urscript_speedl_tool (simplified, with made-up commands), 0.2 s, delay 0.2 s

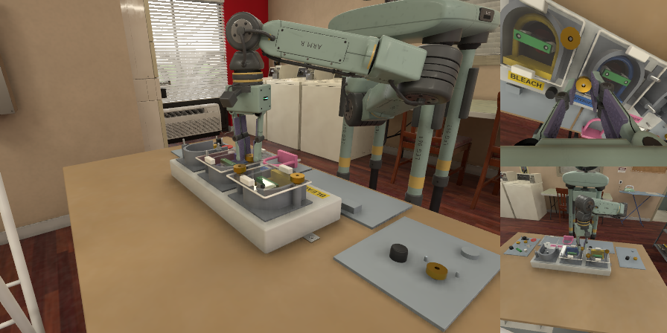R -6 188 615, 0 100 0, -84 0 54, 24. Base. Camera 309, -1 34 94, 100 3 0

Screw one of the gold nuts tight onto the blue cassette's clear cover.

speedl(in_tool([0.004, 0.001, 0.000, 0.00, 0.00, 2.08]), a=5)
rq_move(224)
set_base([0.000, 0.000, 0.00])
